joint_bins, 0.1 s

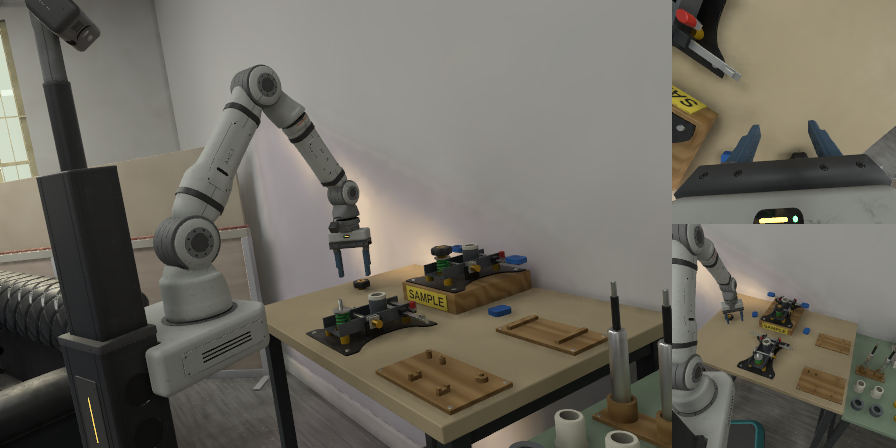R joints 9 32 115 -1 33 -27, 529 -77 83, 0 0 -100, -32 95 0, 68. Torso joints 544. Base. Camera -601 -961 417, 77 63 -13, 61 -78 -14

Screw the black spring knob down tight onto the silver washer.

122 138 113 128 134 120 157 128 128 128 128
